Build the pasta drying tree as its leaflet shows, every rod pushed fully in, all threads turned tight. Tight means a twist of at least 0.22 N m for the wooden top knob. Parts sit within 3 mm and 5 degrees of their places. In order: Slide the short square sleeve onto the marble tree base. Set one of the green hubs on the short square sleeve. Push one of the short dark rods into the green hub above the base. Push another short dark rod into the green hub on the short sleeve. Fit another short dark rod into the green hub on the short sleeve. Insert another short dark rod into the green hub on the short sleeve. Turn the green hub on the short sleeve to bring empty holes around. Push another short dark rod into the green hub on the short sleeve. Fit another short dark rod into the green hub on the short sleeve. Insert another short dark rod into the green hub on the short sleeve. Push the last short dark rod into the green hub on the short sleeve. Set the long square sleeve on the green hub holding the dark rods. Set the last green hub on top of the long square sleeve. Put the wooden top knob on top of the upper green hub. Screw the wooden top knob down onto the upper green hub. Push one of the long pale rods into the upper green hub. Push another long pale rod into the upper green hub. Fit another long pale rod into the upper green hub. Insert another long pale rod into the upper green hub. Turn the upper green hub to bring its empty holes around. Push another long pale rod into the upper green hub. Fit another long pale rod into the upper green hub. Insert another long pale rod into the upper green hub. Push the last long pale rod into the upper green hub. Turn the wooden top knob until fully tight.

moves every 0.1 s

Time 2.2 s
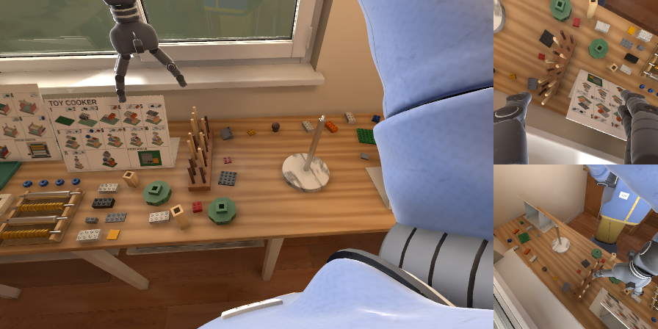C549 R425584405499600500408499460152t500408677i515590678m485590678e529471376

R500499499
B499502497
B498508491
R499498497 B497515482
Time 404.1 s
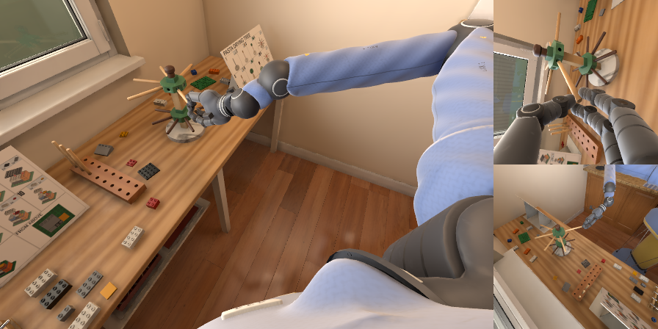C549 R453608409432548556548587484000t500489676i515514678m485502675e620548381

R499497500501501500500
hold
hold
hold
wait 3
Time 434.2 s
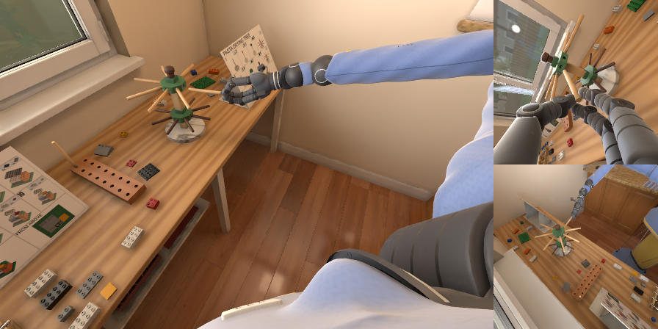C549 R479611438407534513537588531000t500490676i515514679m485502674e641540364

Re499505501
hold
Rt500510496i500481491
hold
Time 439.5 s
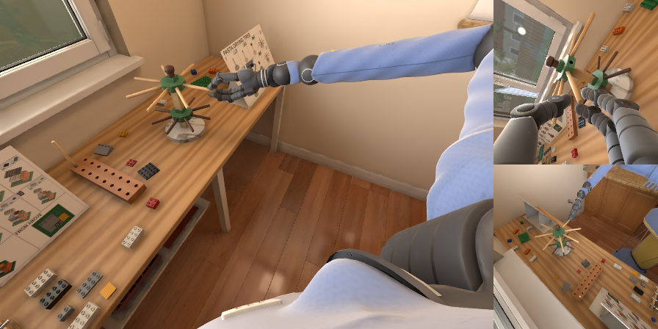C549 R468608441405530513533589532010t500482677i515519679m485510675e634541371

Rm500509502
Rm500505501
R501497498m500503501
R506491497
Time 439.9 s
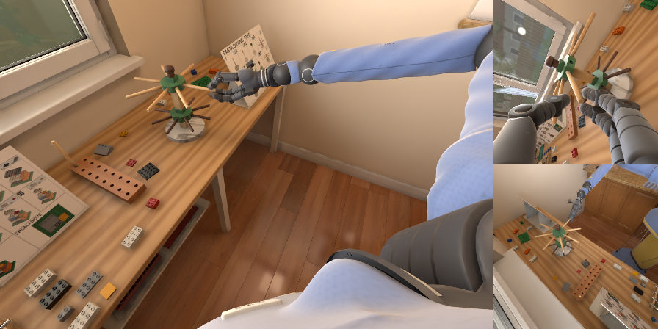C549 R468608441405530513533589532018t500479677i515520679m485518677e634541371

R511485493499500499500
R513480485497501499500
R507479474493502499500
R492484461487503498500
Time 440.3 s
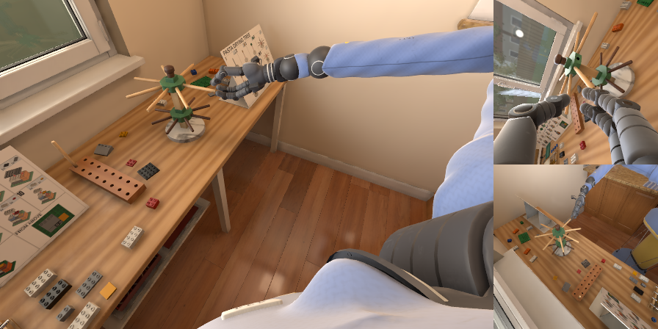C549 R472600433406532513534591524018t500479677i515520679m485519678e641540365

R476491452482504497500e499493501
R468495450480506497500e492491507
R466496450479507496500e486491511
R465496451478507496500e480491515
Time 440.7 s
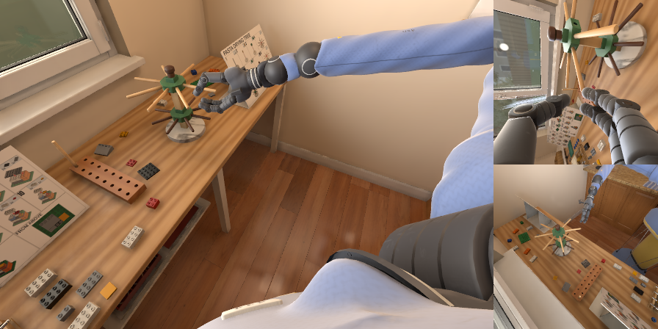C549 R458598411409540511539592491018t500479677i515520679m485519678e638536367

R462495453478508496500e474488519
R459495456478509496500e465487523
R456496459477510495500e458485526
R453497463476511495500e450483528
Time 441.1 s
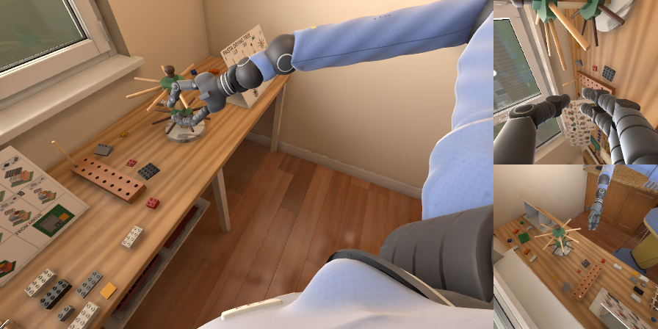C549 R440597393413549508541580455018t500479677i515520679m485519678e622530378

R450498465475512495500e443482528
R449499470475513494500e439480526
R447499475476514494500e434481524
R446499480476515494500e431481520
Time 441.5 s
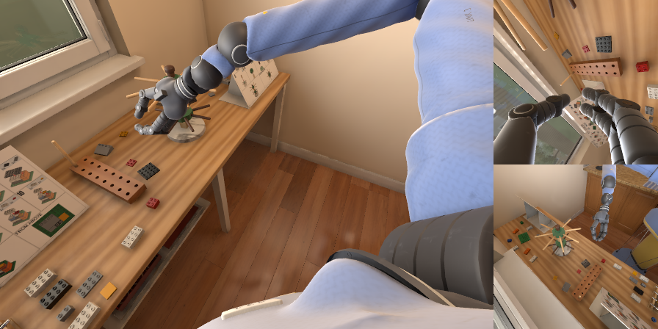C549 R418598381419558504534553422018t500479677i515520679m485519678e595521389

R444500483477515493500
R443500488477516493500
R442501492478517493500e429493510
R441502497479517493500e430494506
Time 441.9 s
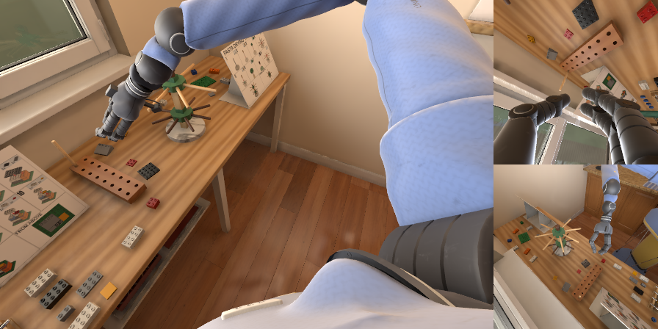C549 R393599377426567501516519403018t500479677i515520679m485519678e563515395

R440502500479518494500e431499503
R441503504480518494500
R442503507482518493500
R442504510483518493500
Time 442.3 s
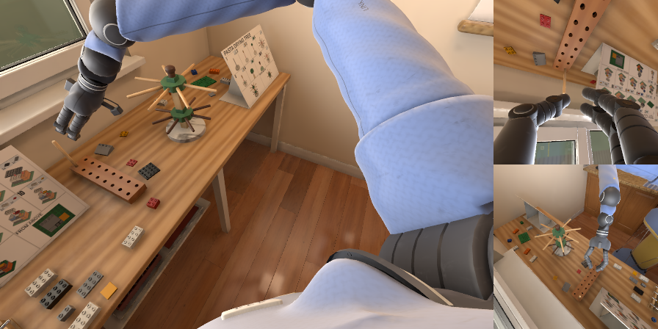C549 R367601380434575498490488401018t500479677i515520679m485519678e533515396

R442503513484518493500e436510491
R443504516484517493500e435510487
R444503517486517494500e437510484
R448505517488516494500
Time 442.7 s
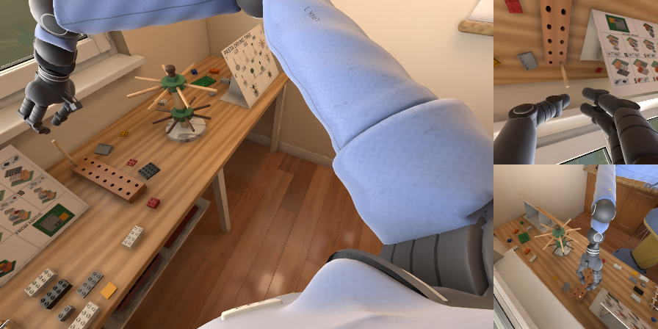C549 R343603387441581494464468413018t500479677i515520679m485519678e505519390

R455509516490515495500
R468517512493511497500
R481522508496507498500
R491521504
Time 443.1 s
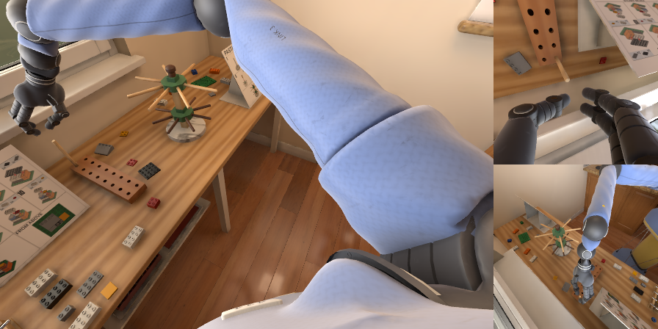C549 R331612392445583493450461423018t500479677i515520679m485519678e487526384

R497516501500502500500
R500510500
R500505499
hold
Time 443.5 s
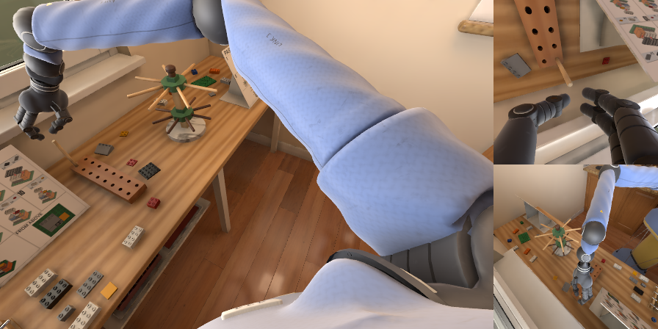C549 R330616392445583494449461423018t500479677i515520679m485519678e485530383

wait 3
R500499499
hold
hold
R500505499
R500511499
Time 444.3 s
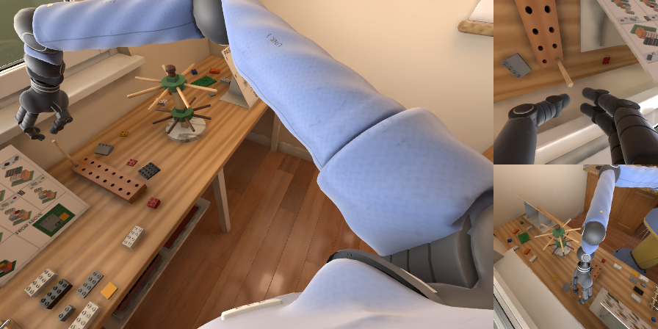C549 R330617392445583494449461423018t500479677i515520679m485519678e485531384

R500516499e498509500
R500517498
R500515498
R499511498
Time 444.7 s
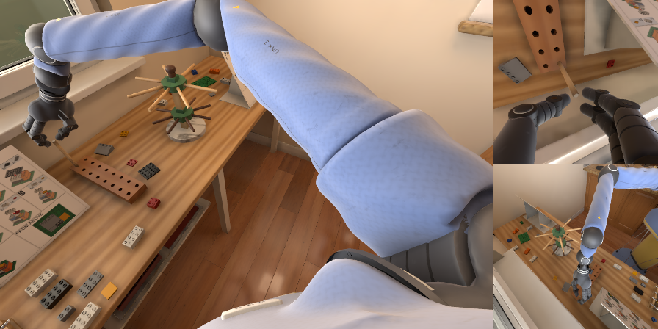C549 R331624392445583494449461423018t500479677i515520679m485519678e485534384

R499506499
R500503499501499500500
hold
R500499498500500500500
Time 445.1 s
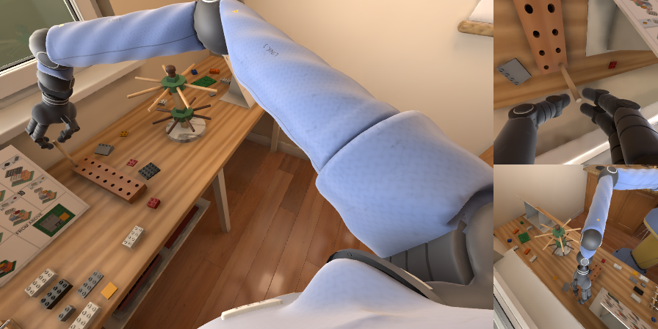C549 R330627392445583494450461423018t500479677i515520679m485519678e485536384

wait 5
Rt500505500i500494499m500495500
hold
Rt500505500i500494500m500495500
Rt500505500i500495500m500495500
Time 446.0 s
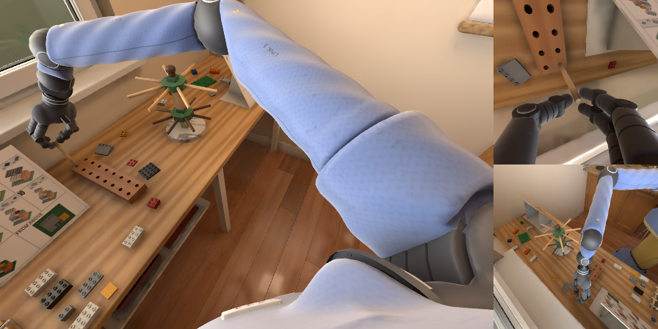C549 R330627392445583494450461423010t500483677i515515678m485515678e485536384

Rt500505500i500495500m500495500
Rt500501500i500499500m500495500
Rt500499500m500495500
Rt500505498i500496498m500498499
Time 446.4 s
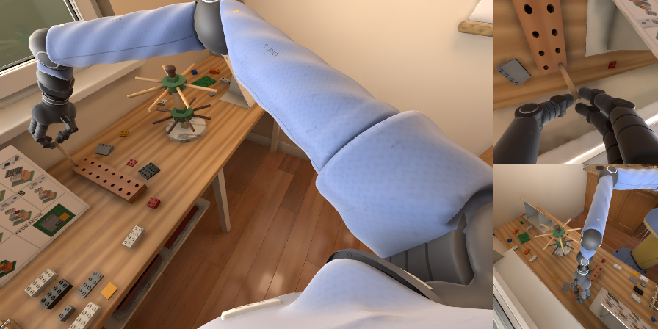C549 R330627392445583494450461423004t500485677i515514679m485509678e485536384

Rt500511495i500491496m500495497
Rt500516493i500487495m500492495
Rt500515493i500486495m500492496
Rt500513494i500486494
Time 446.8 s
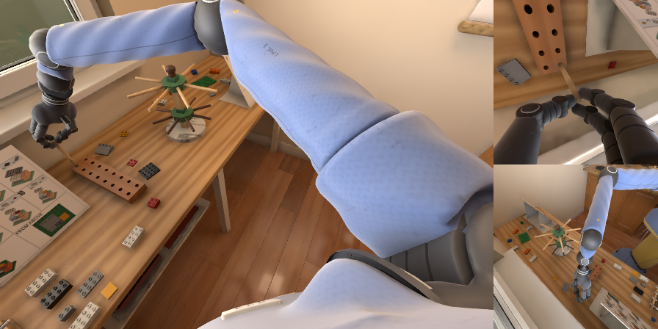C549 R330627392445583494450461423000t500490675i515514679m485503675e485536384

Ri500484494
Rt500511495i500484493
hold
R500495499
R500487499
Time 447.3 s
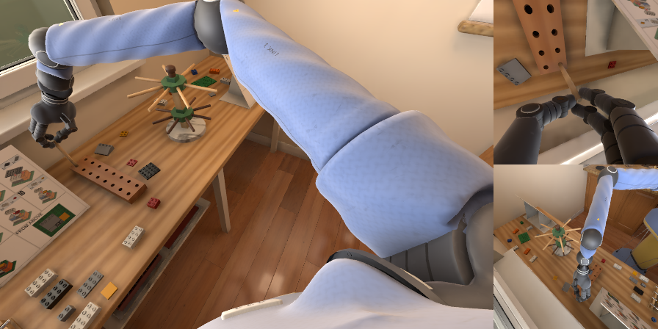C549 R331626392445583494450461423000t500490675i515514679m485502674e485535384

R500476499
R500465499
R503456501500501500500e503477498
R510450505499502500500e509473500
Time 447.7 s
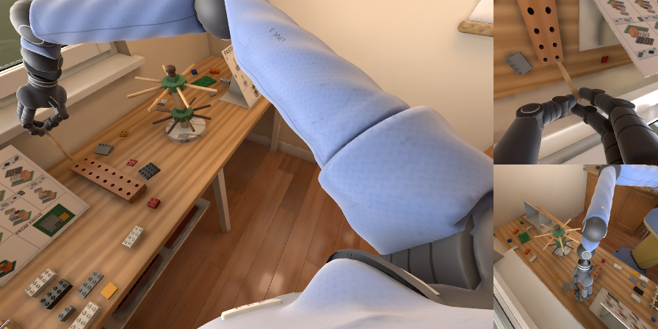C549 R332609393444583495449461423000t500490675i515514679m485502674e487527384

R518448510497503500500e519476504
R526451515496505501500e526481508
R532457520495507501500e533484510
R537460522493507501500
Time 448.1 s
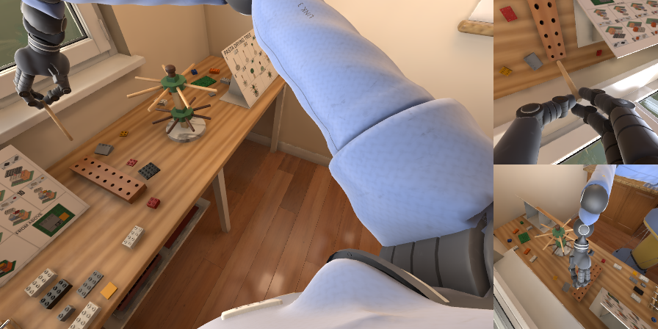C549 R344589401442582494444455431000t500490675i515514679m485502674e499517387

R540464523492508501500
R541466524492510501500
R542468525491511501500e540496510
R543471525490511501500e540498509
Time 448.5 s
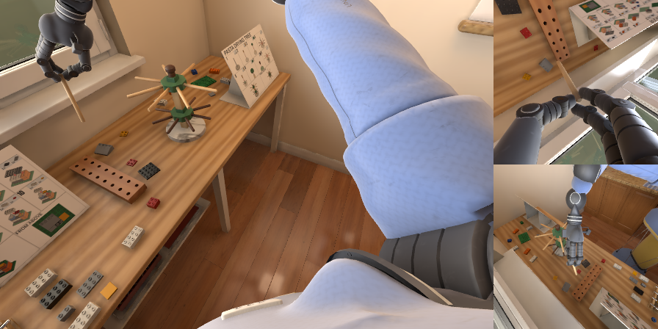C549 R362574412439579493435446447000t500490675i515514679m485502674e518514392

R543473526489512502500t500510496i500483493e541503509
R545476527488513502500e541505508
R546478528487513501500e541507506
R547480528486514501500e540509505
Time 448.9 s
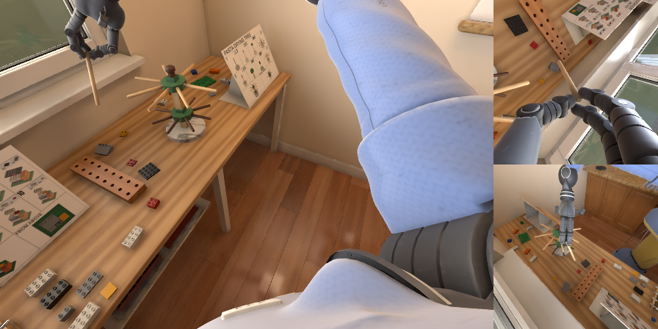C549 R380565423436576491429437468000t500489676i515513679m485502674e537515396

R547483528485514502500e541510504
R547485528485515502500e539514504
R548487528484516502500e538517503
R549490529483516501500e537515501
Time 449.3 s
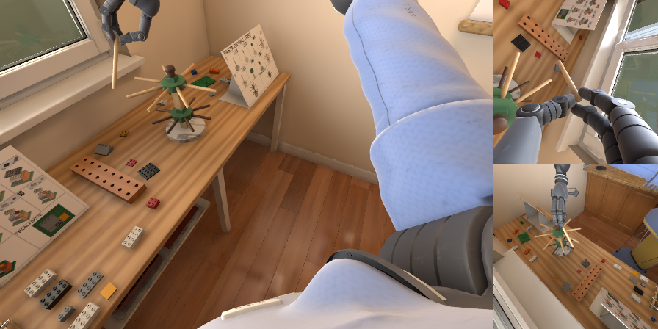C549 R404559437431571489428431505000t500489676i515513679m485502674e556520397

R549493529482516501500e534516500
R549495529481516502500e534517499
R549497530480517502500e533517498
R550499530479517501500
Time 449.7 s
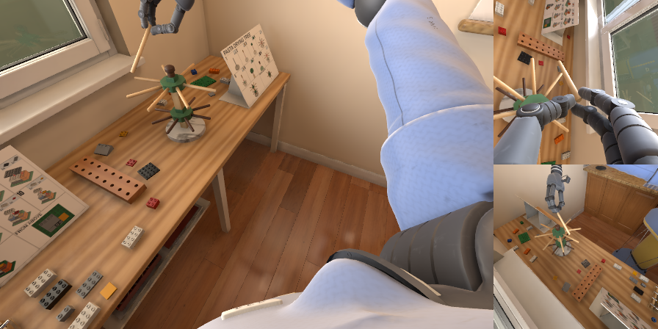C549 R423557449426567488435435538000t500489676i515513679m485502674e572526396

R549500529479516501500
R548504529479516501500
R548508529478515501500
R548512528478515501500e518516497
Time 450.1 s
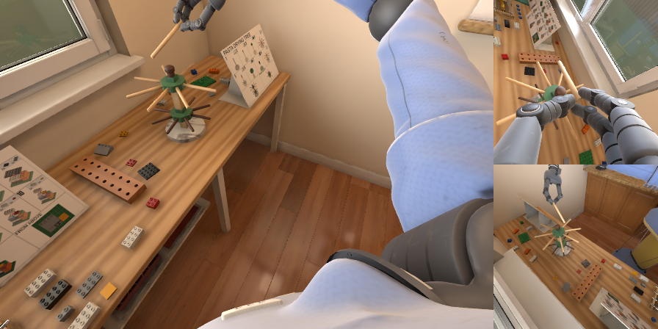C549 R448560464421560484451455575000t500489676i515513679m485502674e583534395

R546518527478515501500e517517497
R544524526478514501500e511519498
R541530524479513501500e508520498
R538536522480512500500i500483492
